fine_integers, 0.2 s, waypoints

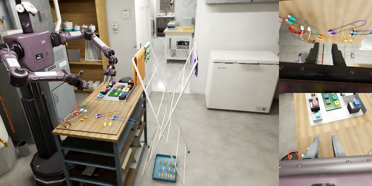R 431 93 195, 1 75 -66, 100 -1 0, 29. L 513 245 198, -1 -69 -73, 100 -2 0, 29. Base. Camera 1392 -1123 848, -35 83 -43, 93 37 -4
43119,9330,19519,-17294,-17104,-7868,2876,51299,24545,19820,17977,17609,-7157,2876,0,0,0

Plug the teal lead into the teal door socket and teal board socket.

43498,10006,19275,-17364,-17142,-7785,2876,51661,25253,19454,17897,17560,-7273,2876,-22,158,10
